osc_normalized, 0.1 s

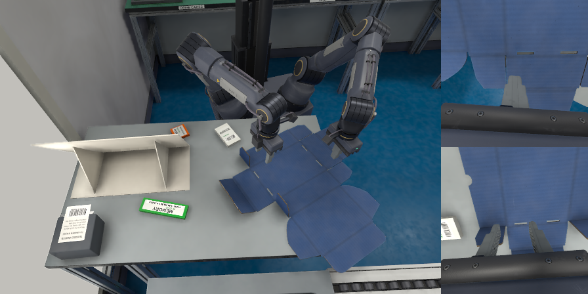R 449 -164 94, 0 0 -100, 97 26 0, 46. L 500 88 54, 0 0 -100, -99 -16 0, 0. Base. Camera 946 -422 891, -58 13 -81, 26 96 -4

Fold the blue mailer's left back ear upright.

[0.065, 0.088, -0.075, 0.000, 0.000, 0.000, -0.09, 0.039, 0.120, -0.022, -0.002, 0.004, -0.031, 1.00, 0.000, 0.000, 0.000]
